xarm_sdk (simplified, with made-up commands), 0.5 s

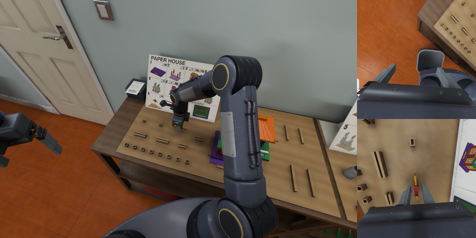R 520 -172 47, 0 0 -100, 84 -55 0, 28. L 324 278 362, 0 0 -100, 0 -100 0, 110. Base. Camera 45 -21 728, 60 -18 -78, -29 -96 0
right.set_servo_cartesian([519.9, -171.9, 46.5, 180.0, 0.0, 56.9])
right.set_gripper_position(217)
left.set_servo_cartesian([323.9, 278.2, 361.7, -180.0, 0.1, 0.0])
left.set_gripper_position(850)
base.move(0.0, 0.0, 0.0)

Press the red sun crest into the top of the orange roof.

right.set_servo_cartesian([520.3, -172.0, 46.0, 180.0, -0.1, 56.9])
right.set_gripper_position(1)
left.set_servo_cartesian([324.1, 278.2, 361.6, -180.0, 0.0, 0.0])
